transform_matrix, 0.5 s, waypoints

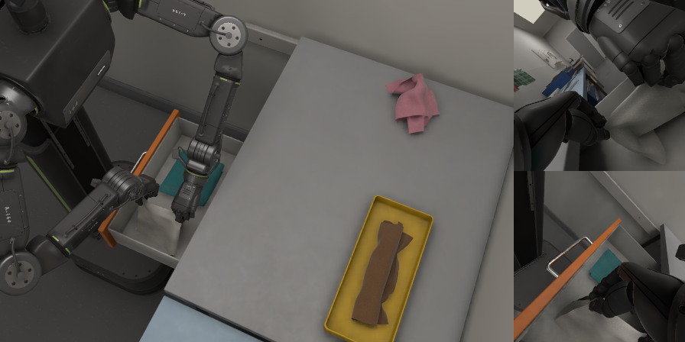R 255 -98 831, 0 -24 -97, 0 97 -24, 0, tips 11 30 105, 20 41 105, 6 42 105, -9 36 47, -18 35 43. L 376 -98 831, 0 -24 -97, 0 97 -24, 0, tips 12 -30 106, 19 -42 105, 6 -42 106, -8 -36 47, -18 -35 43. Base. Camera 806 -534 2172, -20 42 -88, 91 41 -1
right matrix: -1.000 0.002 -0.003 0.255 0.002 0.972 -0.236 -0.098 0.002 -0.236 -0.972 0.831; gripper: 0.000; thumb: 0.011 0.030 0.105; index: 0.020 0.041 0.105; middle: 0.006 0.042 0.105; ring: -0.009 0.036 0.047; little: -0.018 0.035 0.043
left matrix: -1.000 0.001 -0.005 0.376 0.002 0.971 -0.240 -0.098 0.004 -0.240 -0.971 0.831; gripper: 0.000; thumb: 0.012 -0.030 0.106; index: 0.019 -0.042 0.105; middle: 0.006 -0.042 0.106; ring: -0.008 -0.036 0.047; little: -0.018 -0.035 0.043
base: 0.000 0.000 0.000

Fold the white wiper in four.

right matrix: -1.000 0.002 -0.003 0.254 0.002 0.981 -0.196 -0.036 0.003 -0.196 -0.981 0.838; thumb: 0.014 0.045 0.100; index: 0.019 0.036 0.103; middle: 0.005 0.038 0.102
left matrix: -1.000 0.001 -0.002 0.376 0.002 0.980 -0.201 -0.036 0.002 -0.201 -0.980 0.837; thumb: 0.014 -0.045 0.101; index: 0.018 -0.035 0.103; middle: 0.005 -0.035 0.102; ring: -0.009 -0.036 0.047; little: -0.018 -0.034 0.043
